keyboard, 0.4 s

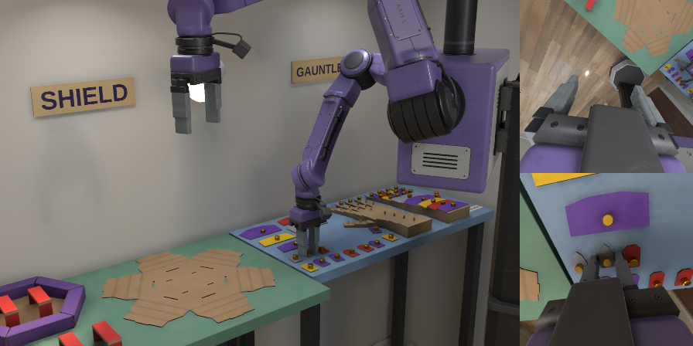R 120 670 1530, 0 100 0, 79 0 61, 30. L -116 220 1091, 0 100 0, 44 0 90, 94. Base. Camera 687, 0 28 96, 100 2 0

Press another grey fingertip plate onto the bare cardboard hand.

R> x20
